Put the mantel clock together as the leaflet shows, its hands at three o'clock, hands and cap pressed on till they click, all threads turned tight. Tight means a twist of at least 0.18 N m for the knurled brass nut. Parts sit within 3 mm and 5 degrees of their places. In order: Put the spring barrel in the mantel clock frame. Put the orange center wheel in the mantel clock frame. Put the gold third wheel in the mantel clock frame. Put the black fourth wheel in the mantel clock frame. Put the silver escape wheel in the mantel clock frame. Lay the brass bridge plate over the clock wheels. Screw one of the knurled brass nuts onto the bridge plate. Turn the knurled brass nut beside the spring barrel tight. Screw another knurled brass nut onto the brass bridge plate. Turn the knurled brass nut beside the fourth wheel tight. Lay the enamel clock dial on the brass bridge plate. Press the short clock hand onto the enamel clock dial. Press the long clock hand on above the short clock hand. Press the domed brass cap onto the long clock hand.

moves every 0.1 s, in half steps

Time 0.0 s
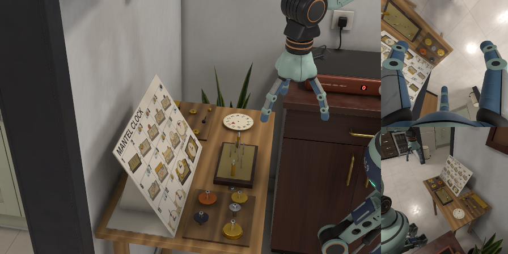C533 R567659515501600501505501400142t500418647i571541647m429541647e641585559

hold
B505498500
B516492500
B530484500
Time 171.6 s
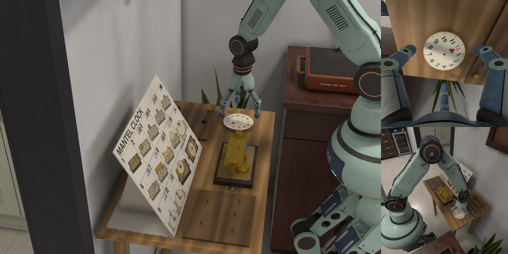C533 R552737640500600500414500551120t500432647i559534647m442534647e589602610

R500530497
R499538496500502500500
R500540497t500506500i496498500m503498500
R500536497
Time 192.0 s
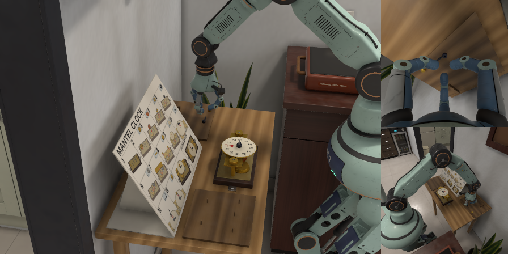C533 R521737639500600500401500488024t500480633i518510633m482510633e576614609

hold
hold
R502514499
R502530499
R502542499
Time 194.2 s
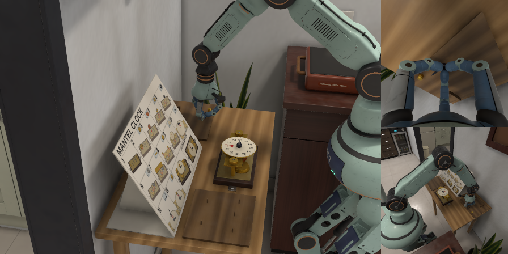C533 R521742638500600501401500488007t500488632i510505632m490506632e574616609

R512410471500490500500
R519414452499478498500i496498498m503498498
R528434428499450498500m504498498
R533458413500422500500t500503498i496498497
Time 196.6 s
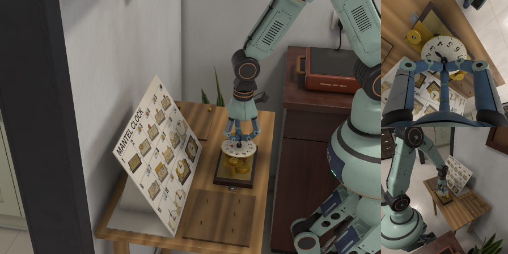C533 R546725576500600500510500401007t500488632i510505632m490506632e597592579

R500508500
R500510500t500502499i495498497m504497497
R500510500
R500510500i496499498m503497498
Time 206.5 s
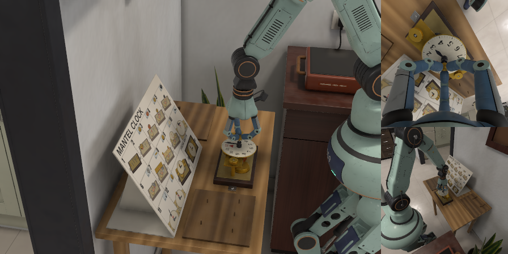C533 R546724576500600500514500401009t500488632i511506632m490506633e598591579

R498510501
R500508500
R500508500
R500508500
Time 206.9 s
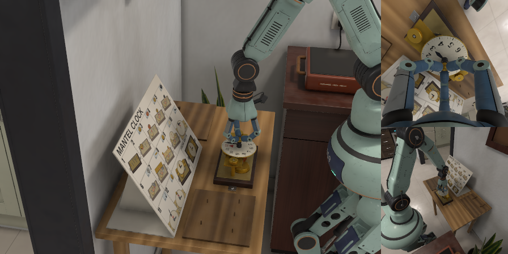C533 R546726576500600500514500401009t500488632i511506632m490506632e596592579

R500506500
R500500500
hold
hold
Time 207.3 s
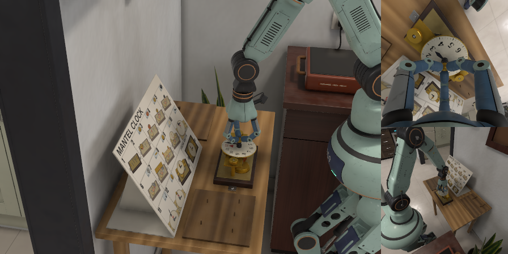C533 R546726576500600500514500401009t500488632i511506632m490506632e596592579

hold
hold
hold
hold
R500504500
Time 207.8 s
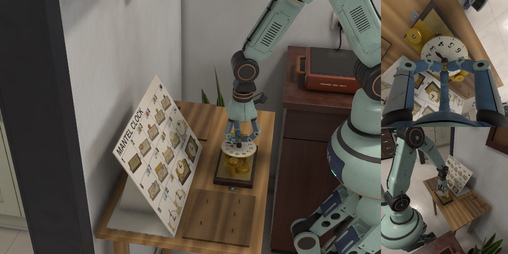C533 R546726576500600500514500401009t500488632i511506632m489506632e596592579

R500506500
R500508500
R500512500
R500512500
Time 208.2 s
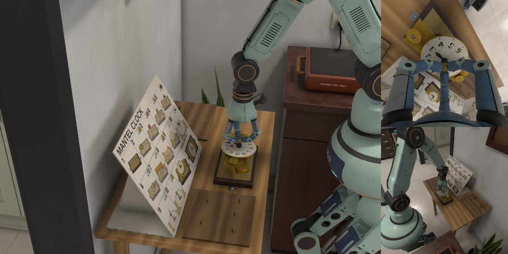C533 R546727576500600500514500401009t500488632i511506632m489506632e595592579

R500512500
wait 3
R500506500
R500502500t500502500i496498499m503498499
R500500500t500501500i499499500m501499500
R500500500t500499500i501501500m499501500
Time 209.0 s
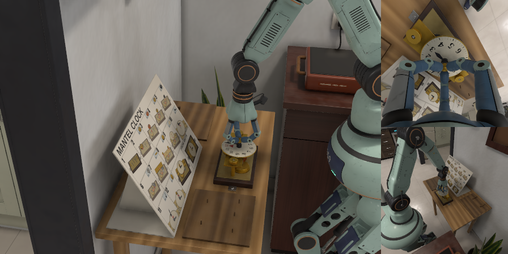C533 R546727576500600500514500401009t500488632i512506632m489506632e596592579

R500500500t500497500i503502500m497502500
R500498500t500494500i505503500m495503500
R500490500t500493500i505503500m494503500
R500478500t500494500i504503500m495503500
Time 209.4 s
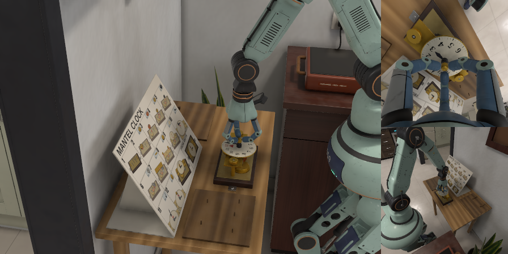C533 R546726576500600500514500401019t500482632i516509632m485509632e596592579

R502456499t500485502i513508502m486508502
R504436499t500483508i519511513m481511513
R513420497t500470514i528516514m472516514
R520416496t500466511i534519510m466519510
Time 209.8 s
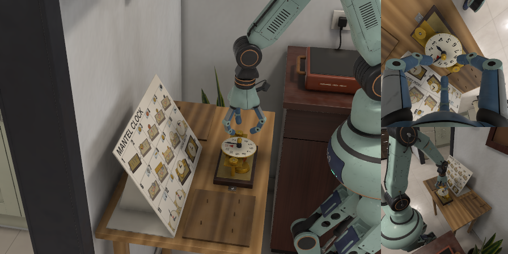C533 R547713576500600500514500401063t500462641i535520643m465520643e607586580

R523422496t500462506i535520503m465520503
R520430496t500470501i523513501m477513501
R515452495t500481499i514508499m486509499
R509470498
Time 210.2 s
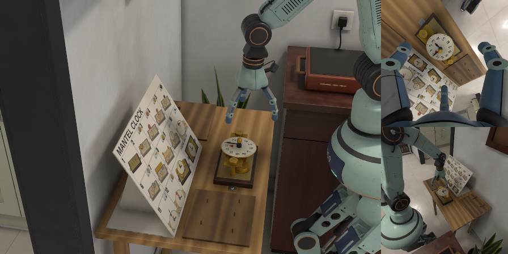C533 R552698575499600500514500401142t500421647i568539647m432539647e620582581

R504488499t500497500
Rm499500500
R500500500
hold
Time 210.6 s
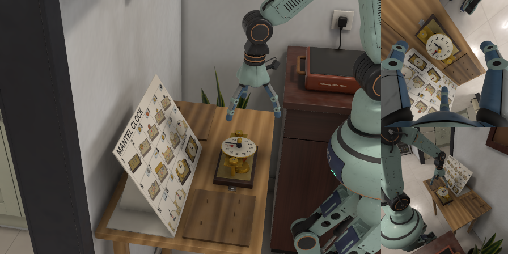C533 R552696575500600500514500401142t500418647i571541646m429541646e622582581

hold
hold
hold
hold
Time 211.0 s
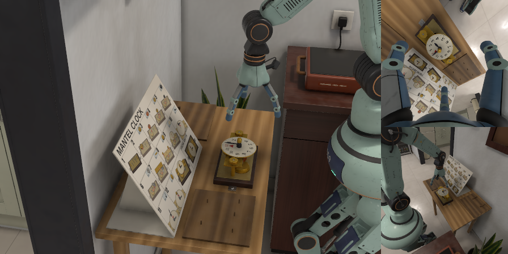C533 R552696575500600500514500401142t500418647i571541646m429541646e622582581

hold
hold
hold
hold
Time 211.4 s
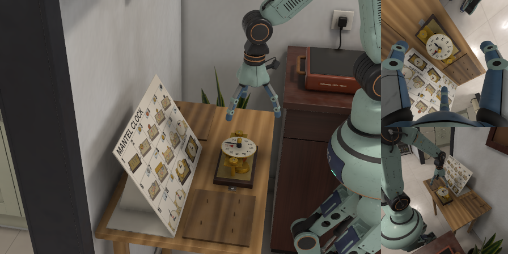C533 R552696575500600500514500401142t500418647i571541646m429541646e622582581

done
